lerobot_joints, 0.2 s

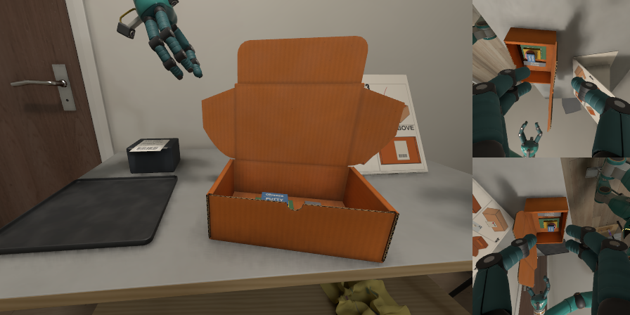R joints 92 84 -53 90 124 -88 -148, 506 -266 271, -1 50 -87, -100 -1 1, 40, tips 0 -29 145, 12 28 146, -12 27 146. L joints 98 61 -52 71 -69 91 36, 593 176 261, 0 -49 -87, 100 0 -1, 56, tips 0 37 145, 12 -36 146, -12 -36 146. Torso joints 430. Base. Head 10 19. Camera 194 17 227, 93 16 -32, 17 -99 0
{"right_j1.pos": 92.0, "right_j2.pos": 84.0, "right_j3.pos": -53.4, "right_j4.pos": 90.3, "right_j5.pos": 123.9, "right_j6.pos": -87.5, "right_j7.pos": -147.8, "right_grip.pos": 31, "right_thumb_x.pos": 0.0, "right_thumb_y.pos": -29.0, "right_thumb_z.pos": 145.4, "right_index_x.pos": 11.5, "right_index_y.pos": 27.7, "right_index_z.pos": 146.2, "right_middle_x.pos": -11.5, "right_middle_y.pos": 27.5, "right_middle_z.pos": 146.3, "left_j1.pos": 98.3, "left_j2.pos": 60.6, "left_j3.pos": -51.8, "left_j4.pos": 71.1, "left_j5.pos": -69.0, "left_j6.pos": 91.0, "left_j7.pos": 36.4, "left_grip.pos": 44, "left_thumb_x.pos": 0.0, "left_thumb_y.pos": 36.8, "left_thumb_z.pos": 144.8, "left_index_x.pos": 11.5, "left_index_y.pos": -36.3, "left_index_z.pos": 146.4, "left_middle_x.pos": -11.5, "left_middle_y.pos": -35.9, "left_middle_z.pos": 146.3, "t1.pos": 430.0, "forward.pos": 0.0, "left.pos": 0.0, "turn_left.pos": 0.0, "pan.pos": 9.8, "tilt.pos": 18.9}

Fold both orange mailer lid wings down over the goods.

{"right_j1.pos": 91.9, "right_j2.pos": 84.0, "right_j3.pos": -53.4, "right_j4.pos": 90.0, "right_j5.pos": 124.0, "right_j6.pos": -87.6, "right_j7.pos": -148.1, "right_grip.pos": 32, "right_thumb_x.pos": 0.0, "right_thumb_y.pos": -29.5, "right_thumb_z.pos": 145.7, "right_index_x.pos": 11.5, "right_index_y.pos": 27.5, "right_index_z.pos": 146.3, "right_middle_x.pos": -11.5, "right_middle_y.pos": 27.3, "right_middle_z.pos": 146.5, "left_j1.pos": 98.4, "left_j2.pos": 60.5, "left_j3.pos": -51.9, "left_j4.pos": 71.0, "left_j5.pos": -69.1, "left_j6.pos": 90.9, "left_j7.pos": 36.6, "left_grip.pos": 45, "left_thumb_x.pos": 0.0, "left_thumb_y.pos": 37.6, "left_thumb_z.pos": 144.8, "left_index_x.pos": 11.5, "left_index_y.pos": -36.2, "left_index_z.pos": 146.5, "left_middle_x.pos": -11.5, "left_middle_y.pos": -36.3, "left_middle_z.pos": 146.3, "t1.pos": 430.0, "forward.pos": -1.6, "left.pos": 10.8, "turn_left.pos": -1.3, "pan.pos": 9.8, "tilt.pos": 18.9}
